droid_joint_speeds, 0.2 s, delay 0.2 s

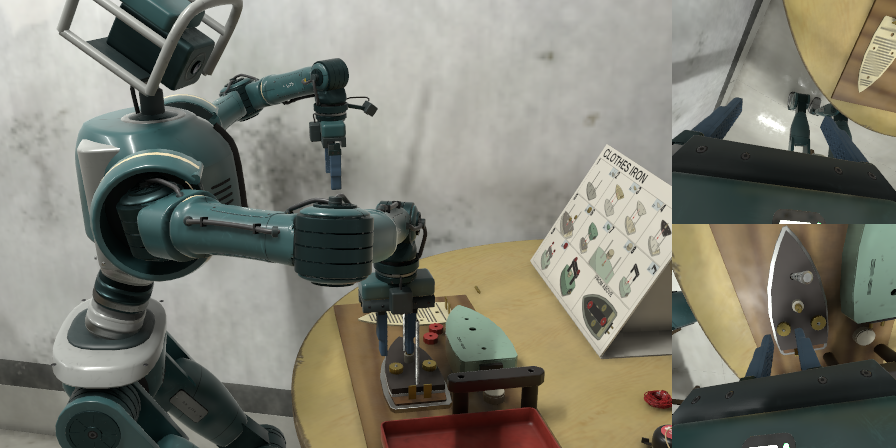R joints 100 47 -111 119 90 -75 -21, 387 -178 864, -1 0 -100, 100 3 -1, 31. L joints 97 73 -76 126 -77 105 -125, 340 297 1008, 0 1 -100, 0 -100 -1, 110. Torso joints 342. Base. Camera 203 -1235 1467, 9 93 -35, 99 -10 -4

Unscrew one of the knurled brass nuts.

[-0.12, -0.03, -0.04, -0.03, -0.14, 0.07, 0.47, 0.72, 0.00, 0.00, 0.00, 0.00, 0.00, 0.00, 0.00, 0.00, 0.000, 0.000, 0.000, 0.00]
